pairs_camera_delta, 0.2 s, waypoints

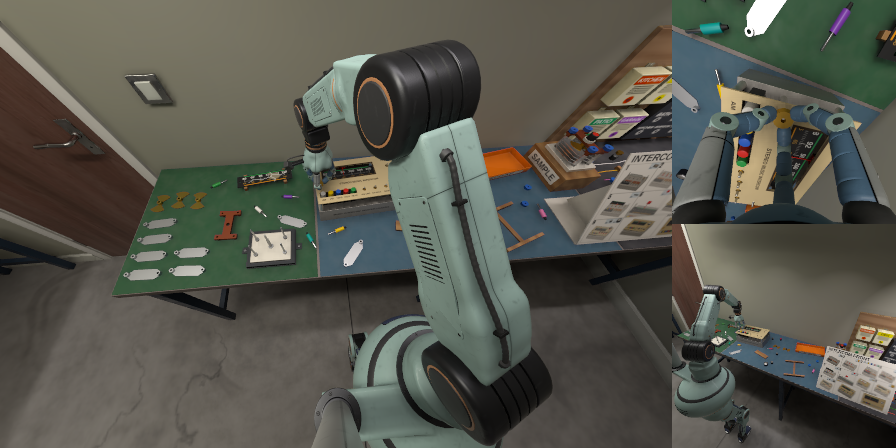R -54 -141 753, 0 51 86, 7 -86 51, 18, tips 0 -18 146, 15 8 146, -14 8 146. Base. Head -5 60. Camera 713, 0 -50 -87

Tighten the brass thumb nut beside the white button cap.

position x=+1 y=+0 z=-1 rotation rx=+0.2 ry=+14.2 rz=+23.6 grip=-15 thumb thumb_x=+0 thumb_y=+10 thumb_z=-5 index index_x=-12 index_y=-7 index_z=-6 middle middle_x=+12 middle_y=-10 middle_z=-8 | base forward=+0 left=+0 turn_left=+0.0 | head pan=-0.2 tilt=-0.2
